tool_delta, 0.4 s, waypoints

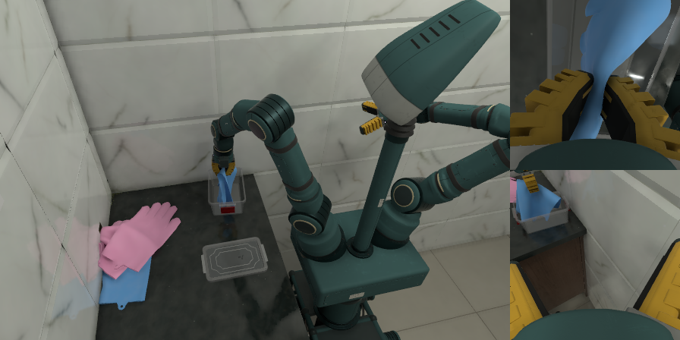R 383 661 1062, -89 34 29, 25 -16 95, 87. L -109 850 988, -6 100 5, 99 5 12, 4. Camera 1003, 1 65 76, 100 -1 0

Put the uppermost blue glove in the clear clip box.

R500500500 L498504570500500500502
